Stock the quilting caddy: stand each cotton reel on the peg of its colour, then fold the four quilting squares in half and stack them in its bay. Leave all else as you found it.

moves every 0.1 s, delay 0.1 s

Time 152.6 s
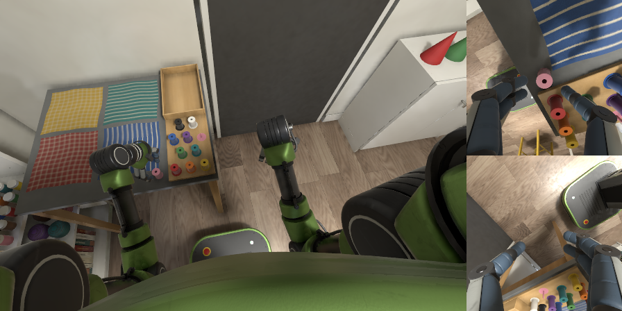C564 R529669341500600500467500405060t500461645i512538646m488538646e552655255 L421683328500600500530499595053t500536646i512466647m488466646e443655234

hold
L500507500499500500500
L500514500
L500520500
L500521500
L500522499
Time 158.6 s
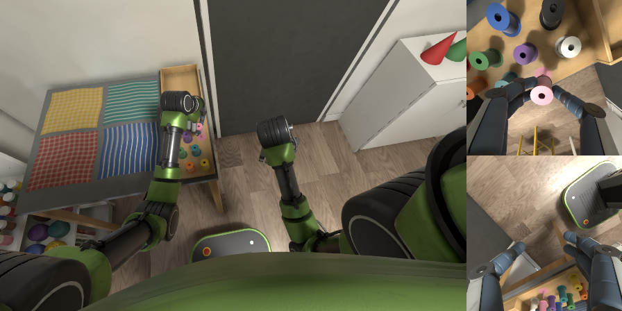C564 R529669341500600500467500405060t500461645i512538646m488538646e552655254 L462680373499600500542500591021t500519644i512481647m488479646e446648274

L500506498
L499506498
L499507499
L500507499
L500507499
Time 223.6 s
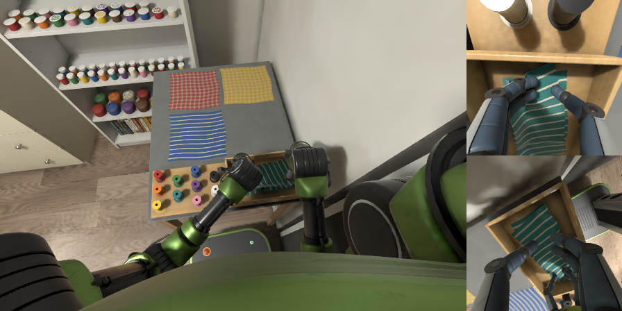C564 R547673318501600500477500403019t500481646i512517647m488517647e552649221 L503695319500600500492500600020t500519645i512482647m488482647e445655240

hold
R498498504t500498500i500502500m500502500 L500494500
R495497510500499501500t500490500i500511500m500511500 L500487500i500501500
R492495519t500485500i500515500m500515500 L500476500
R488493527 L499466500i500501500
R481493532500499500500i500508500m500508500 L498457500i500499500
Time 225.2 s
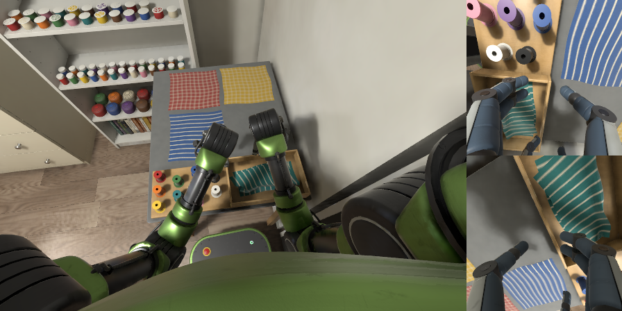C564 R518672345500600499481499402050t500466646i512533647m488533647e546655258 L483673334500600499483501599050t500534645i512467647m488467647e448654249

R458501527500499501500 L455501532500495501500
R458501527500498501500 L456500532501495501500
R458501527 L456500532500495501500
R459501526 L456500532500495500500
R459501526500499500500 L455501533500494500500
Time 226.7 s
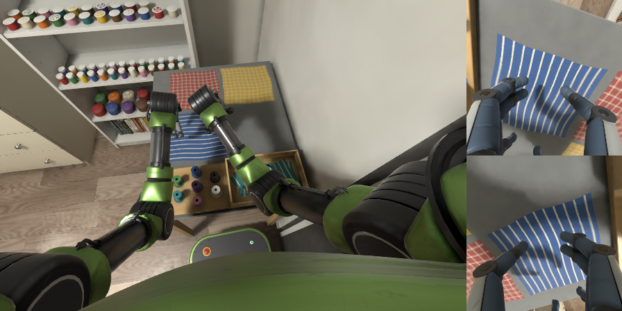C564 R479684378500600498484498401050t500466646i512533647m488533647e526644293 L440685374500600498468502595050t500534645i512467647m488467647e444647274

hold
hold
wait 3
R501499499
R502499499 L501498499
hold
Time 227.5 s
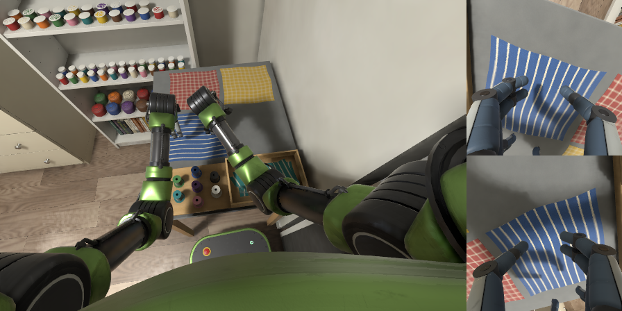C564 R478685379500600499484499401050t500466646i512533647m488533647e526644293 L440685374500600498468502595050t500534645i512467647m488467647e444647274

hold
hold
hold
R501502499 L501502499
R501505498 L501505499
R502509498 L502509500
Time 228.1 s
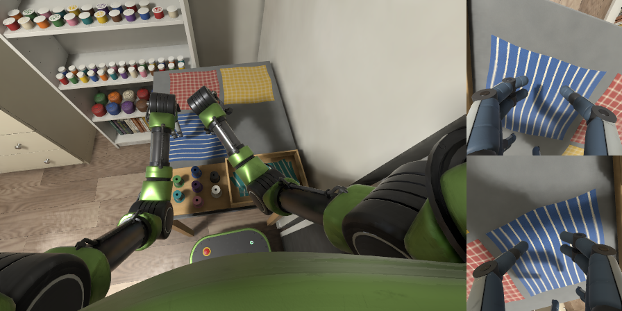C564 R479685379500600499484499401050t500466646i512533647m488533647e526644293 L440686374500600498468502595050t500534645i512467647m488467647e444647274

R502513498 L502513500
R503517499 L502516500501500500500
R504520499 L502519500
R503520499 L502519499
R502518498 L501518499
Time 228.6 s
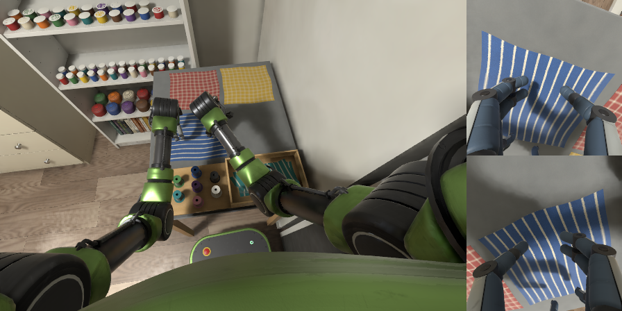C564 R480692378500600499484499401050t500466646i512533647m488533647e527645292 L440692375500600499468501595050t500534645i512467647m488467647e444648273

R501514499 L501514499
R500510499 L501511499
R500506499
hold
hold
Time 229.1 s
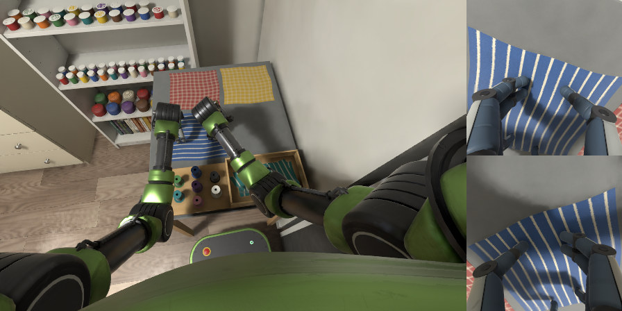C564 R480697378500600499484499401050t500466646i512533647m488533647e528645291 L441697375500600499468501595050t500534645i512467647m488467647e445648272

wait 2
R501501499 L500501499
R501503499 L500503499
R501505499 L500505499
R500506499 L500505499
R500506499 L500506499
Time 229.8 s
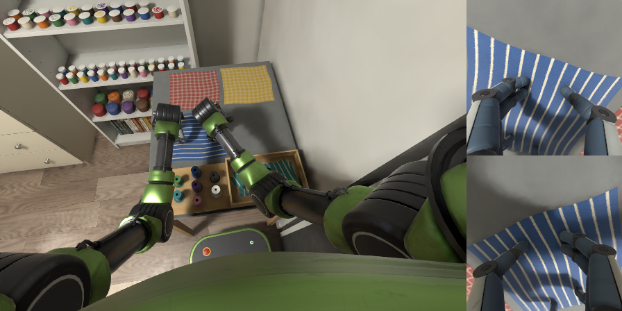C564 R480698378500600499484499401050t500466646i512533647m488533647e528645291 L440698375500600499468501595050t500534645i512467647m488467647e445648272

R500507499
R500506499 L500505499
R500505499 Lm500501500
Rt500499500 L500504499
R500504499 Lt500501501
hold
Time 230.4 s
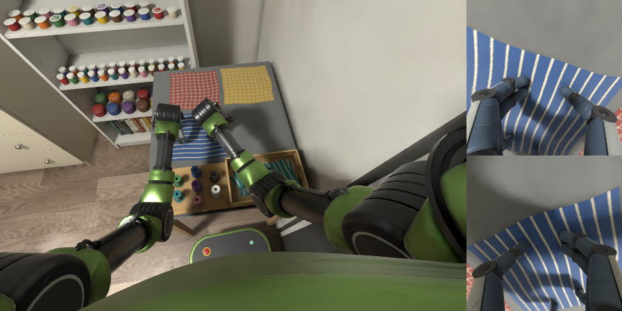C564 R475699375500600499484499401050t500466645i512533646m488533646e523646289 L436699372500600499468501595050t500534645i512467646m488466646e440649270

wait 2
Rt500504500i500495500m500495500 Lt500495500i500505500m500505500
L500504499499500499500
R500503499
Rt500505500i500495500m500495500 Lt500501500i500505500m500505500
Ri500495500m500495500 Lt500501500i500505500m500505500
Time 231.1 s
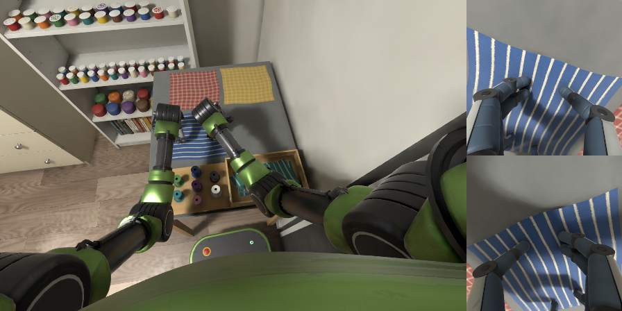C564 R475699375500600499484499401046t500467645i512530647m488531647e523646289 L436698372500600500468500595045t500532646i512469647m488470646e440649269

Ri500495500m500495500 L501503498m500505500
Rt500505500i500495500m500495500 Li500505500m500505500
Ri500495500m500495500 Li500505500m500505500
R501504499t500505500i500495500m500495500 L500504499i500505500m500505500
Rt500505500i500495500m500495500 Li500506500m500505500
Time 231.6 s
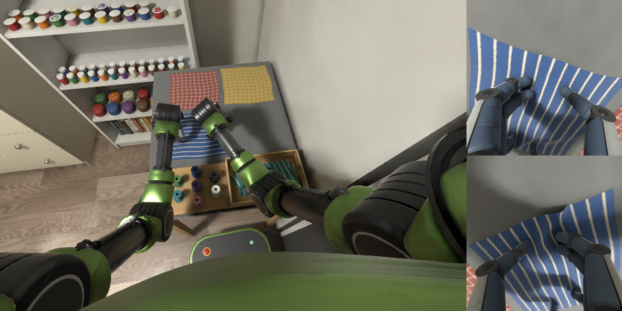C564 R479698379500600499484499401038t500471645i512526647m488526647e528645292 L440698376501600499468501595042t500533645i512472647m488477646e444648273

Ri500495500m500494500 L500503499m500505500
Rt500505500i500494500 Li500501500m500505500
Rt500505500i500494500m500494500 Lm500505500
Rt500505500i500494499m500494499 Lm500505500
R502503499t500505500i500494499m500494499 Lm500505500
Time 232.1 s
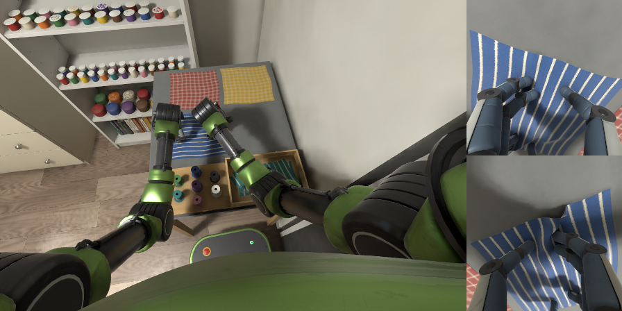C564 R479698379499600499484499401029t500476645i512522647m488523647e527645293 L440698376501600499468501595038t500533645i512472647m488484646e444648274

Rt500505500i500494499m500494499 Lm500505500
Rt500505500i500495500m500495500 L500504498m500505500
R501504497t500505500i500495500m500495500 Lm500505500
Rt500501500i500496500m500496500 L501503498m500505500
Rt500499500i500495500m500495500 Lm500505500
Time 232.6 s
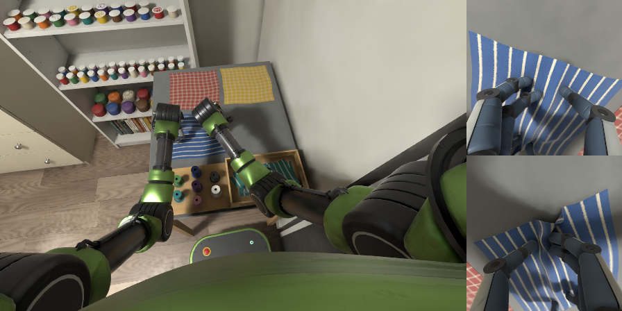C564 R480698379500600499484499401017t500481646i512515647m488515647e528645292 L440698375501600499468501595035t500533645i512472647m488491647e444648273

Ri500495500m500495500 Lm500505500
Ri500495500m500495500 L500503499m500506500
Ri500495500m500495500 Lm500506500
R501505499i500495500m500495500 Lt500494499i500505499m500505498
Ri500495500m500495500 Lt500480495i500515496m500513493
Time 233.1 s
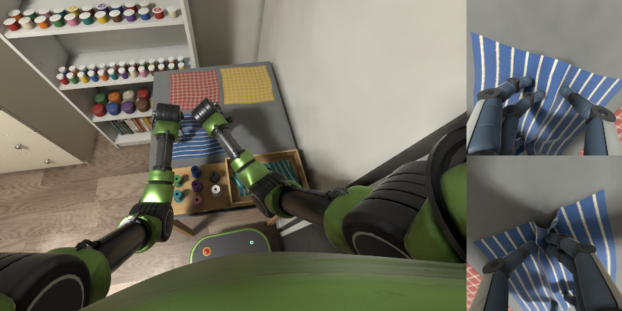C564 R480698379500600499484499401012t500480645i512509647m488509647e528645292 L441698375501600499468501595032t500533645i512473647m488495647e444648273

R501504499i500494500m500495500 Lt500469488i500524491m500521487
Ri500499500m500495500 L500503499t500469487i500524491m500521487
Rt500501500i500499500m500499500 Lt500478490i500519493m500517491
R501503499t500513495i500491495m500491495 L500502499i500510497
Rt500524489i500482490m500482490 L500503499t500481492i500506499
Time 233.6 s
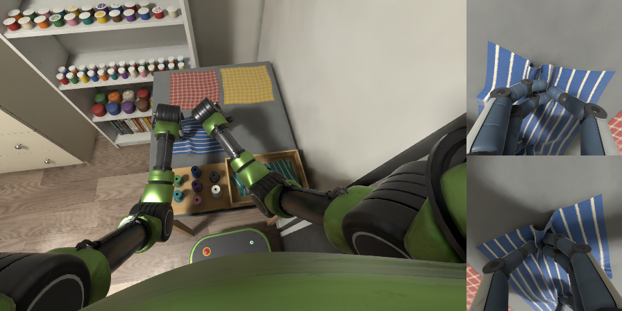C564 R480698379500600499484499401008t500480645i512505647m488504647e528645292 L441699375501600499468502595000t500514640i512498638m488505642e444648273

Rt500530483i500477486m500477486 L500504499t500480491i500506499
R501502499t500526486i500480489 L500505499i500506498
R501503499 L500504499t500480490i500507497
Rt500524487 Lm500518489
hold
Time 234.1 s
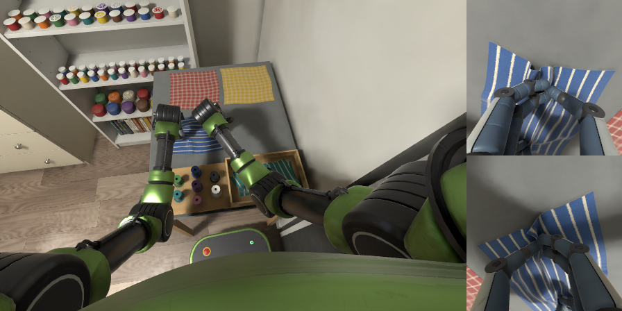C564 R480698379500600499484499401000t500487643i512500644m488501645e528645292 L440699375501600499468501595000t500513641i512499640m488505643e444648273

R501504500 L500503499
hold
hold
R501503499
L500504499
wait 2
R501499500m500480488 L500500499
R501494500 L500495499
R501487500 L500487499
R501478499 L500479499500500501500t500479489
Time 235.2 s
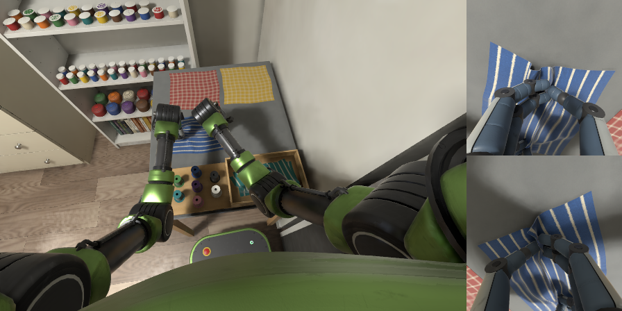C564 R480698379500600499484499401000t500487643i512499644m488501645e528645292 L441698375501600499468502595000t500513641i512499640m488505643e444648273

R501471498501500500500 L501471498i500507497
R501466498 L501466498
R500464499 L501464499
R500464499 L501464499
R501464499 L501464499
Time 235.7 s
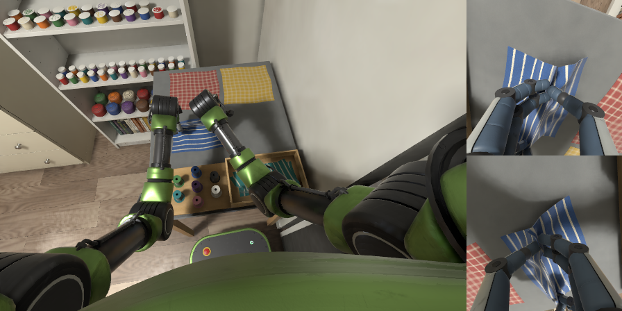C564 R480686378500600500484500401000t500487643i512499644m488501645e527645292 L441686375500600499468501595000t500513641i512500640m488505643e445647273

R503464498 L503463498
R506464498 L506463497
R509465497500501500500 L509465496
R514467496500502500500 L514467494500500501500
R518470495 L518470493
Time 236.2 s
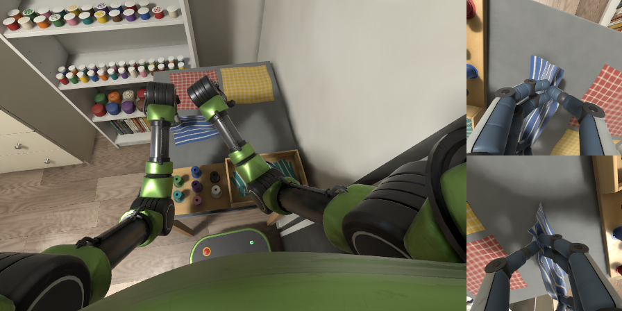C564 R481672378500600500483500401000t500487643i512499644m488501645e526644294 L443672374500600499468501595000t500513641i512500640m488505643e445646276

R524475495500502500500 L524475493
R529480496 L528480494
R533486497500502499500 L532486496
R535491498 L534490498
R536495500 L536495499
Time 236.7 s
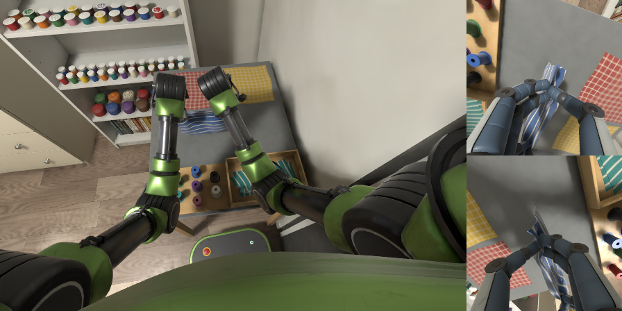C564 R492663376500600500481500402000t500487643i512499644m488501645e529645293 L453663372499600499468500595000t500513641i512500640m488505643e449645278

R536498500500501500500 L536497500
R536499501 L536499500
R536499501500501500500 L536499500
R536499501 L536500500
R537500501 L536500500
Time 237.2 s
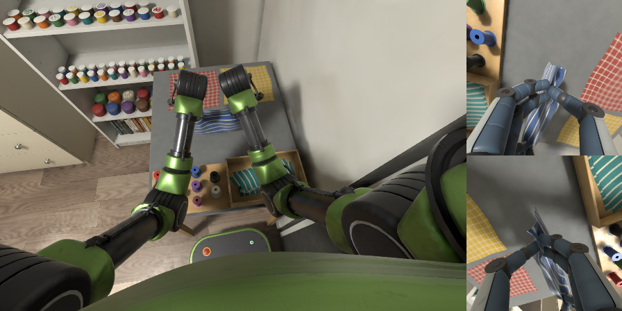C564 R503663373500600500480500402000t500487643i512499644m488501645e532648287 L464663369499600499468501595000t500513641i512500640m488505643e451644277

R537500501 L536499500
R536499501500501500500 L536499500
R536499501 L536499500
R536499501 L536499500
R536499501501501499500 L536499501
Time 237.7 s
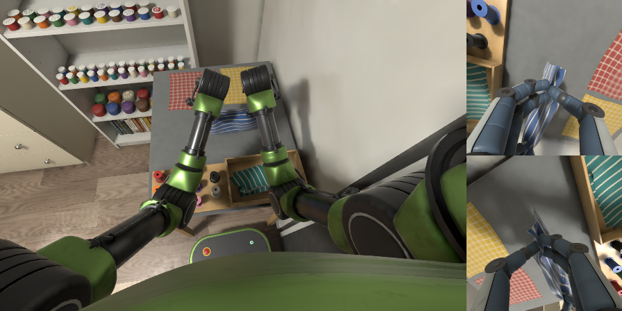C564 R516663374499600499479499402000t500487643i512499644m488501645e536649286 L478663369499600499468501595000t500513641i512500640m488505643e455642278

R536499501 L535500500
R535499501 L535499500
R535499501500501500500 L535499500
R533499500 L533499500
R530499500 L529499500
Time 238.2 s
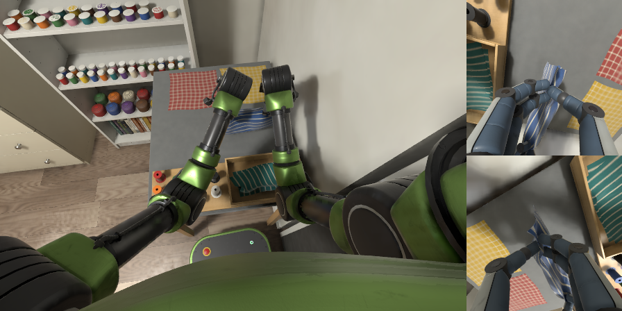C564 R532663375500600500478500403000t500487643i512499644m488501645e542650284 L494663370499600499468501595000t500513641i512500640m488505643e463638282

R523499500 L523500500
R517499500 L517499500
L510499499
R505499499
hold
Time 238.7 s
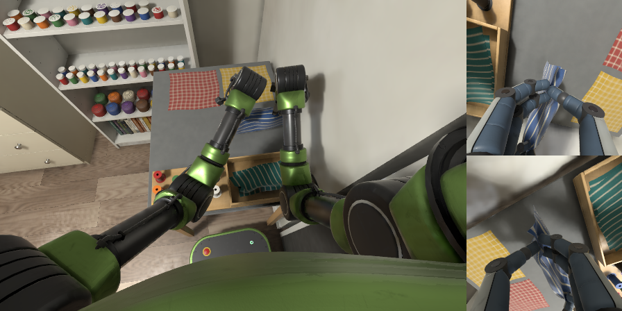C564 R538663375500600500477500403000t500487643i512499644m488501645e544650284 L500663370499600499468501595000t500513641i512500640m488505643e467636283

hold
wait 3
R498499499 L498499499
L497499499
hold
hold
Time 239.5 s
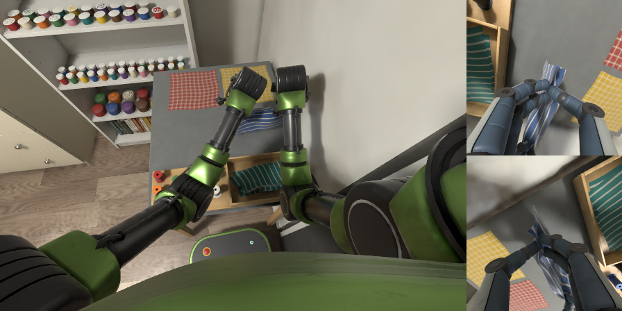C564 R539663375500600500477500403000t500487643i512499644m488501645e544650284 L500663370499600499468501595000t500513641i512500640m488505643e467636283

hold
hold
R500498495 L500498496
R500496492 L500496492
R501493486500501500500 L501493486
R501490482 L501491482501500499500
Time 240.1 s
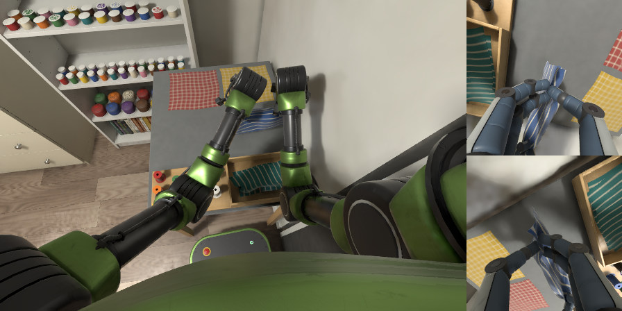C564 R539662374500600500477500403000t500487643i512499644m488501645e544651283 L500662369499600499468501595000t500513641i512500640m488505643e467637282

R502488477 L502488477
R502486474500501499500 L502487474
R503486472 L503486472
R503486471500501500500 L503486471
R503488471500501500500 L503487470
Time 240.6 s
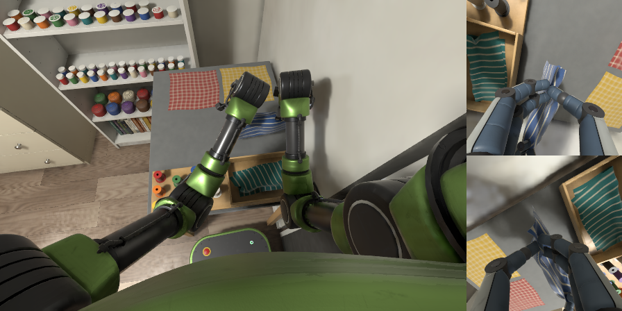C564 R540658365500600500476500403000t500487643i512499644m488501645e544652279 L502658360500600500468500595000t500513641i512500640m488505643e466640278

R503490470 L503490469500500500500
R503492469 L503493469
R504495468 L504495469
R504497468 L504497469
R504499468 L504499468
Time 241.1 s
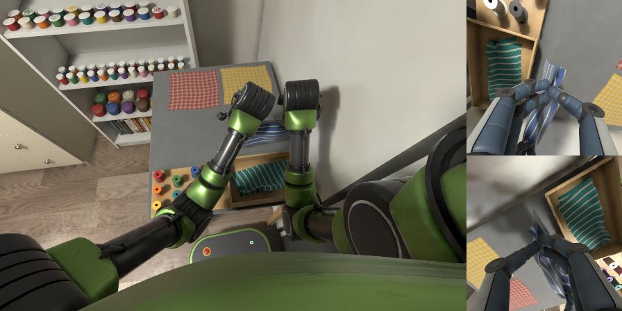C564 R541654353500600501475500403000t500487643i512499644m488501645e545654271 L503655348500600501468500595000t500513641i512500640m488505643e466643271

R504500468 L504500468
R504501469 L503501468
R504504470 L503504469
R503508472 L503508472
R502515479 L502516479
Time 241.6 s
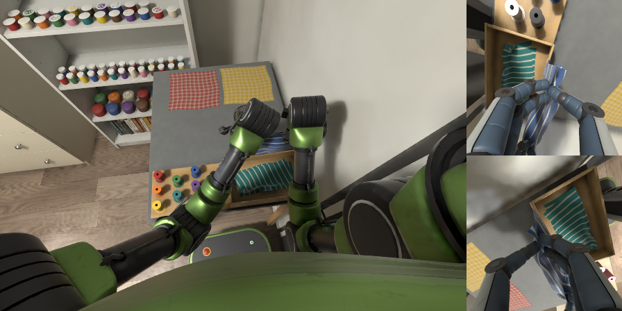C564 R543656340500600500475500403000t500487642i512499644m488501645e547655257 L505656335500600501468500595000t500513641i512500640m488505643e464647263

R501521485 L501522486
R501524489 L501524489
R501523490 L501523490
R501518491 L500518491
R501513492 L500513492
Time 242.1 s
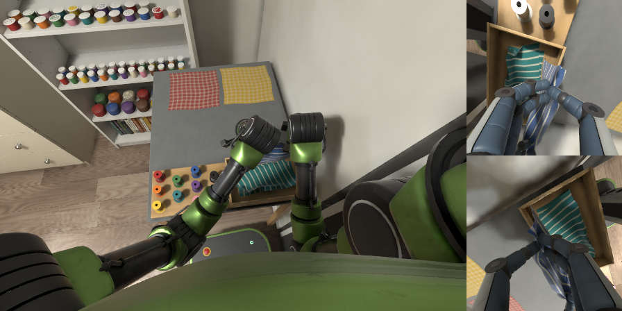C564 R544664336500600500475500403000t500487642i512499644m488500644e548655248 L506664330500600500468500595000t500513641i512500640m488505643e461649258

Rt500524487 L500508494
R500503497
L499501498
hold
hold
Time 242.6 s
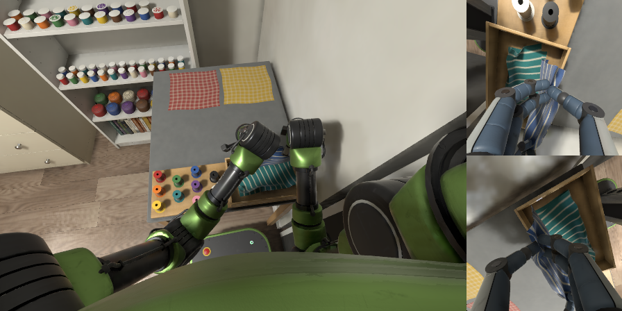C564 R544666334500600500475500403000t500487642i512499644m488500644e549655244 L506667329500600500468500595000t500513641i512500640m488505643e460650256

hold
R500501498 L499501499
R500503497 L499503499
R500505496500501500500 L499506499
R500507495 L499509498500499500500
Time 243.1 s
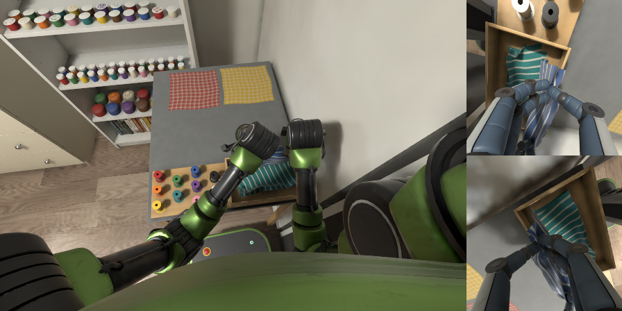C564 R544667334500600500475500403000t500487642i512499644m488500644e549655243 L506667329500600500468500595000t500513641i512500640m488505643e459650256

R501509493 L499511497
R501511491 L500512496
R501511490 L500512494
R501511489 L500512493
R501510490 L500512493
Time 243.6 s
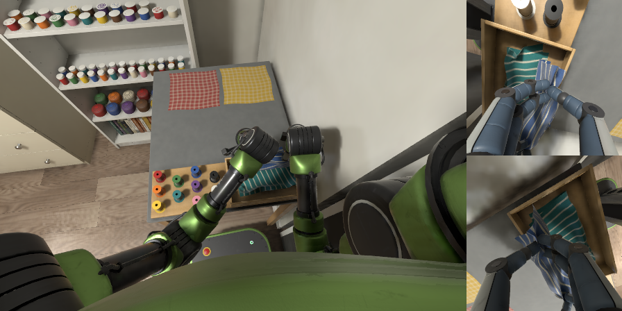C564 R545671331500600500475500403000t500487642i512499644m488500644e549654238 L507672328500600500468500595000t500513641i512500640m488505643e458651254

R501509490 L500511493
R501507492 L500508494
R501505494 L500506496
L499503497
R500501498
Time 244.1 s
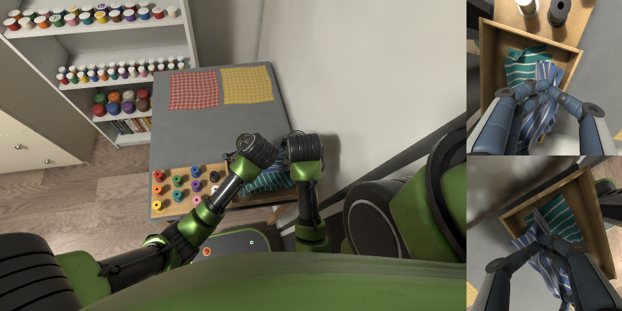C564 R545675328500600500475500403000t500487642i512499644m488500644e550653233 L507676326500600500468500595000t500513641i512500640m488505643e457652252

hold
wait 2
R500497499 L499498499
R500494500 L499497500
R499490501 L499496501
R499487502 L499495502
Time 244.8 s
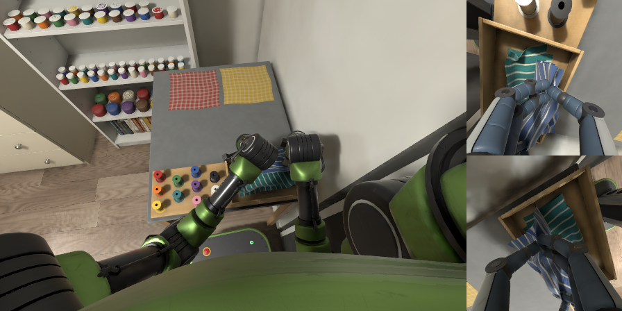C564 R545675328500600500475500403000t500487642i512499644m488500644e550653232 L507676326500600500468500595000t500513641i512500640m488505643e456652252

R499484504 L499494503
R499482506 L498493504
R498484510 L498493504500500501500
R498487513 L498493504
R497491516 L498494505
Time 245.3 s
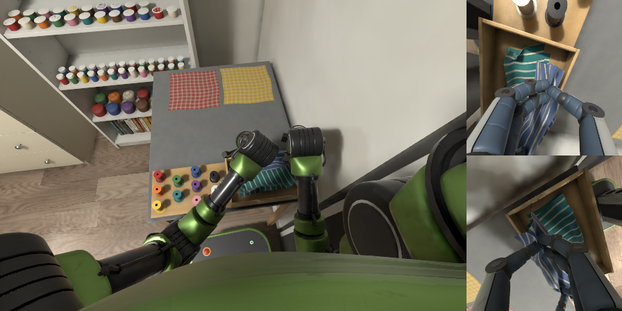C564 R545669330500600500475500403000t500487642i512499644m488500644e550654238 L507674327500600500468500595000t500513641i512500640m488505643e457652253

R497494518500500500500 L498496505500500500500
R497497519 L498499503
R497499520 L498503500
R498503516 L499505497
R498509511 L499506495
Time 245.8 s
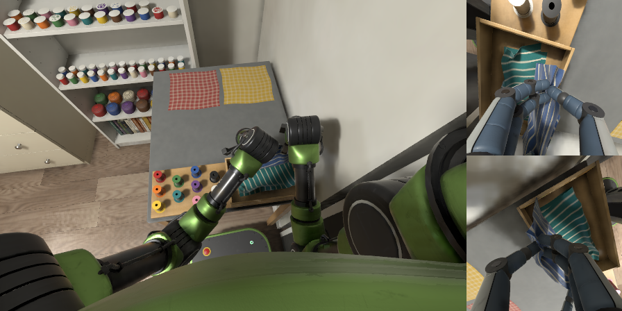C564 R543667338500600500475500403000t500487642i512499644m488500644e548655247 L506673329500600500468500595000t500513641i512500640m488505643e458651254

R499514505m500480488 L499506494
R500516500 L499507494
R501516494 L499507494
R502515490 L499506494
R502513487 L499505494
